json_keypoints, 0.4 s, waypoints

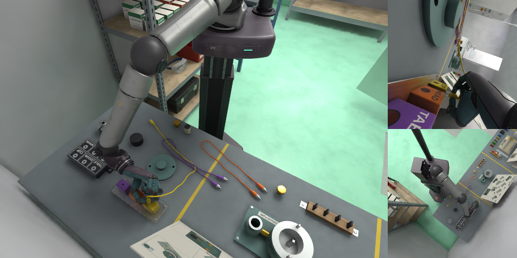R 598 -199 68, 89 28 -37, -30 95 2, 0, tips 17 36 105, 19 57 108, 7 45 62, -10 43 56, -22 42 51. Base. Camera 834 -35 752, -64 -6 -77, -9 100 0
{"arm": {"points": [491.9, -233.3, 111.9, 601.1, -209.0, 67.4, 595.0, -189.6, 67.8], "thumb": [16.7, 35.9, 105.1], "index": [18.6, 57.2, 108.0], "middle": [6.5, 45.4, 62.4], "ring": [-9.9, 43.5, 55.8], "little": [-22.0, 41.9, 50.8]}, "base": [0.0, 0.0, 0.000]}

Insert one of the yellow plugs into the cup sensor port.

{"arm": {"points": [489.0, -235.1, 111.4, 599.0, -213.4, 66.7, 591.3, -188.8, 67.3], "thumb": [16.7, 30.6, 106.4], "index": [19.6, 61.0, 108.2], "middle": [6.6, 45.3, 62.5], "ring": [-10.0, 43.5, 55.7], "little": [-21.6, 41.9, 50.9]}}
